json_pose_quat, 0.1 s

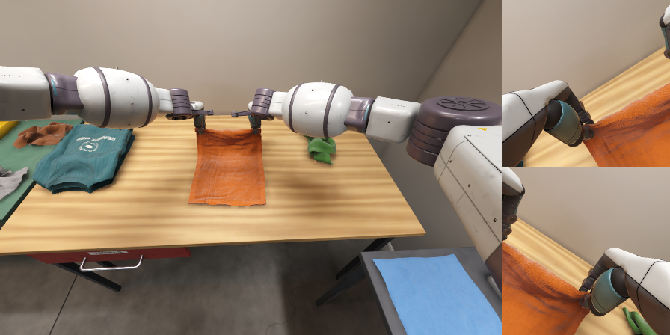R 885 -16 932, 14 0 -99, 99 5 14, 0, tips 20 43 153, 30 63 155, 4 63 154. L 884 219 932, 14 0 -99, -99 -6 -14, 0, tips 21 -44 154, 30 -64 155, 6 -64 154. Base. Head 0 49. Camera 158 0 1498, 66 0 -75, 0 -100 0
{"right": {"position": [0.885, -0.016, 0.932], "rotation": [0.050, 0.688, 0.722, 0.051], "gripper": 0.000, "thumb": [0.020, 0.043, 0.153], "index": [0.030, 0.063, 0.155], "middle": [0.004, 0.063, 0.154]}, "left": {"position": [0.884, 0.219, 0.932], "rotation": [0.047, -0.725, 0.685, -0.049], "gripper": 0.000, "thumb": [0.021, -0.044, 0.154], "index": [0.030, -0.064, 0.155], "middle": [0.006, -0.064, 0.154]}, "base": [0.000, 0.000, 0.000], "head": [0.000, 0.850]}

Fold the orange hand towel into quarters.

{"right": {"position": [0.866, -0.016, 0.941], "rotation": [0.053, 0.689, 0.721, 0.059], "thumb": [0.026, 0.084, 0.135], "index": [0.028, 0.038, 0.142], "middle": [0.007, 0.051, 0.148]}, "left": {"position": [0.865, 0.218, 0.942], "rotation": [0.055, -0.725, 0.684, -0.057], "thumb": [0.026, -0.085, 0.135], "index": [0.028, -0.035, 0.141], "middle": [0.007, -0.052, 0.148]}}
